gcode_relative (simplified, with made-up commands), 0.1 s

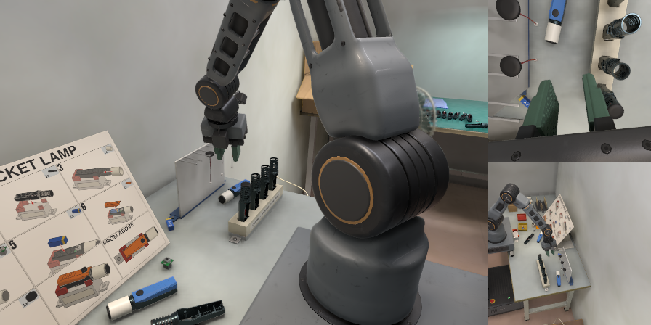R 414 -276 194, 9 -38 -92, -97 -24 0, 30. Base. Camera 47 375 490, 41 -82 -40, -90 -44 0

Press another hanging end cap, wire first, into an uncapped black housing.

G91 G1 X17.9 Y-8.5 Z2.2
